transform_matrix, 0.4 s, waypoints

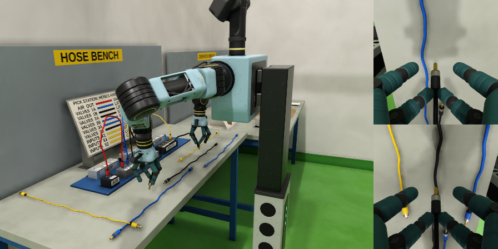R 322 -256 97, 0 9 -100, -100 -1 0, 40, tips 19 -28 131, 19 28 131, -19 10 132, -19 -9 132. L 318 241 97, 1 -10 -99, 100 1 0, 40, tips 19 28 131, 19 -28 131, -19 -10 131, -19 9 131. Base. Camera -269 1104 574, 42 -87 -25, -90 -43 -2
right matrix: 0.011 -1.000 0.001 0.322 -0.996 -0.011 0.093 -0.256 -0.093 -0.002 -0.996 0.097; gripper: 0.040; thumb: 0.019 -0.028 0.131; index: 0.019 0.028 0.131; middle: -0.019 0.010 0.132; ring: -0.019 -0.009 0.132
left matrix: -0.007 1.000 0.005 0.318 0.994 0.008 -0.105 0.241 -0.105 0.004 -0.994 0.097; gripper: 0.040; thumb: 0.019 0.028 0.131; index: 0.019 -0.028 0.131; middle: -0.019 -0.010 0.131; ring: -0.019 0.009 0.131
base: 0.000 0.000 0.000

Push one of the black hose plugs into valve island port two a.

right matrix: 0.011 -1.000 -0.003 0.323 -0.996 -0.011 0.091 -0.255 -0.091 0.002 -0.996 0.097; middle: -0.019 -0.007 0.125; ring: -0.019 0.007 0.124
left matrix: -0.008 1.000 0.002 0.318 0.994 0.008 -0.107 0.241 -0.107 0.001 -0.994 0.097; middle: -0.019 0.007 0.124; ring: -0.019 -0.007 0.124
base: 0.033 0.025 0.001
